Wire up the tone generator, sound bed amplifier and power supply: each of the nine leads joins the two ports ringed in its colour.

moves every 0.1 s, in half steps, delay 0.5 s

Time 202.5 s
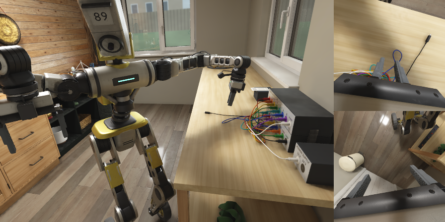C523 R411563361500600500583500555110e345519388 L575593491475597505522501598028e545542547

L475532583504502515500e476490513
L485526552505502509500e485498509
L492520527503500503500e494502504
L497510512e500500500
hold
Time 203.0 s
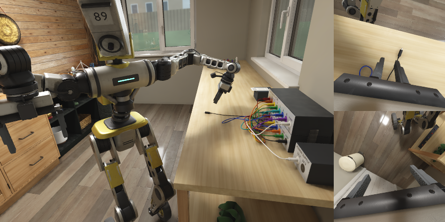C523 R411563361500600500583500555110e345519388 L565601521457590509522501598028e533539557

L500500500
hold
hold
hold
hold
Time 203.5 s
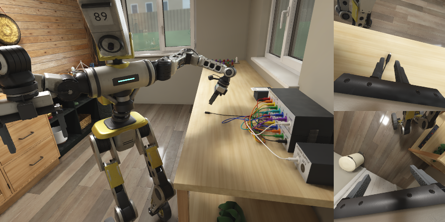C523 R411563361500600500583500555110e345519388 L562606531452587511523500597028e529537559

L501500498499500502500
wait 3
L495516502501506498500
L489534504501514498500
L485550504500520500500
L485556504500522500500
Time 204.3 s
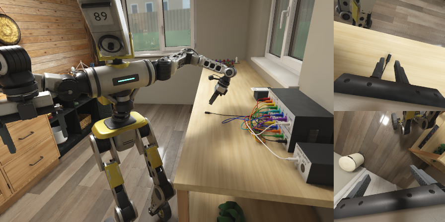C523 R411563361500600500583500555110e345519388 L562607531451587511523500597028e529537559

L488550501500516500500
L495538502
L499528502500502500500
L500520500
L500510500
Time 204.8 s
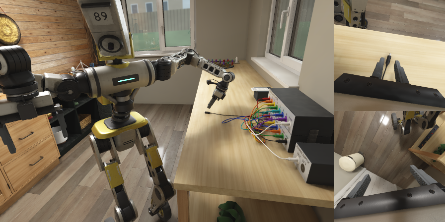C523 R411563361500600500583500555110e345519388 L559616532454587518535500594028e531537558

hold
hold
L500500500500500500472
hold
hold
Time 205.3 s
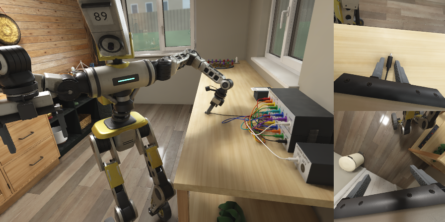C523 R411563361500600500583500555110e345519388 L559623532454587519538500592028e533538557

hold
L500498500
L500488500
L501474498e488502508
L503456495499506497500
L507444490497514492500
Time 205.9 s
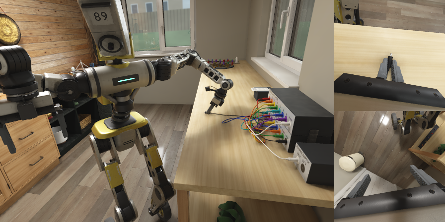C523 R411563361500600500583500555110e345519388 L559623532454587519538500592012e533538557

L516442479491530485500
L525446465486544478500
L533452452479560473500e479506512
L537458440472570470500
L537464433468574474500
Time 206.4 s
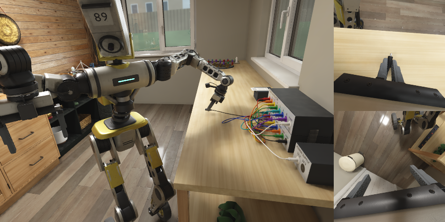C523 R411563361500600500583500555110e345519388 L559616531456588520542500591012e531538558

L532466431467576480500
L522474429472578489500e504520500
L510482425478582494500
L502490424488584497500
L495496425496586498500
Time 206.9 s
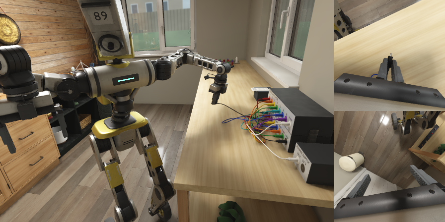C523 R411563361500600500583500555110e345519388 L567603519488598516581500559012e525537562

L491500423500586500500
L491502423500586500500e557508462
L490500425500588500500e558512456
L492500426500588500500e556506451
L493500424500586500500e556504446
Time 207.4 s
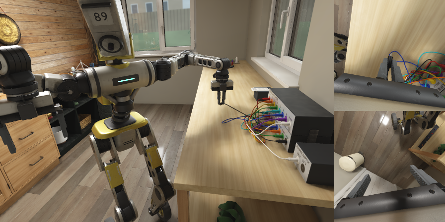C523 R411563361500600500583500555110e345519388 L570597497501600500597499478012e531540558

L493502424500582500500
L498502422500574496500
L506506421502562492500
L513510418501544487500
L521514417499530482500
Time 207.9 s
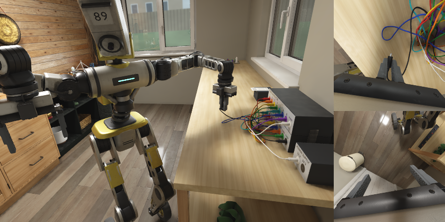C523 R411563361500600500583500555110e345519388 L568598476500600500550500413012e547542545

L524516414498522479500
L527516413499518478500e532506420
L528516411497516477500
L528514411496516476500
L526516415497516479500
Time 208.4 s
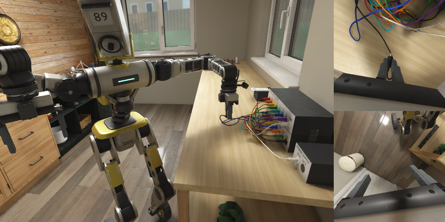C523 R411563361500600500583500555110e345519388 L570600454509600500500500400012e560544526

L527514418496514480500
L528510425497512483500
L531508433497508488500
L532506440496504489500
L531504446497500492500e498498451
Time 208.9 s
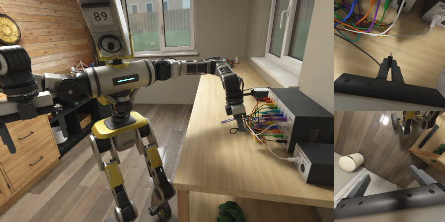C523 R411563361500600500583500555110e345519388 L577604432527596496485500401012e565546509

L530502450498500495500
L531500448498500495500
L532502449496500494500
L531502448497500492500
L530502450499500493500
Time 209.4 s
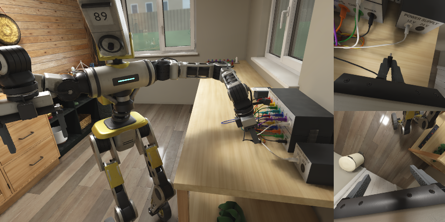C523 R411563361500600500583500555110e345519388 L586607412539591491478500402012e567549489

L530502450498500495500
L529502452498500495500
L526500457498500495500
L519500469498500495500
L511500481
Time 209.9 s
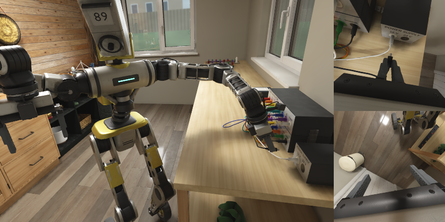C523 R411563361500600500583500555110e345519388 L593607400544589490478500403012e565550478

L505500489
hold
hold
hold
L507518499
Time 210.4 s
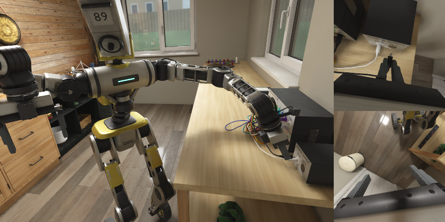C523 R411563361500600500583500555110e345519388 L600607389548587489478500403012e561551466

L512538497
L516546494
L516542494
L516526494
L518510495
L522500495
